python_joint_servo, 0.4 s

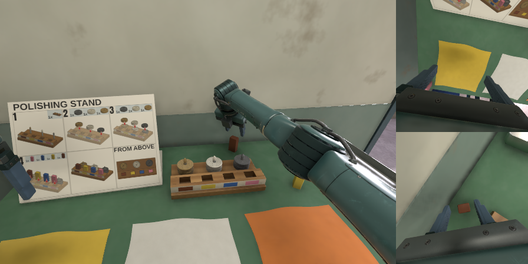R joints 83 5 -65 28 -140 83 64, 717 -217 99, 34 -33 -88, -68 -73 0, 55. L joints 125 73 -106 116 -73 102 44, 368 333 209, -1 0 -100, 1 -100 0, 110. Torso joints 318. Base. Head -6 31. Camera 119 -9 468, 85 -9 -52, -10 -99 0
right.servo_j([1.452, 0.085, -1.136, 0.486, -2.445, 1.441, 1.119])
right.gripper.move(0.055)
left.servo_j([2.190, 1.271, -1.855, 2.020, -1.269, 1.775, 0.762])
left.gripper.move(0.110)
torso.move(0.318)
base.move(0.000, 0.000, 0.000)
head.move(-0.101, 0.549)

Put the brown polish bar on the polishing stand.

right.servo_j([1.442, 0.069, -1.146, 0.451, -2.452, 1.417, 1.123])
head.move(-0.100, 0.551)
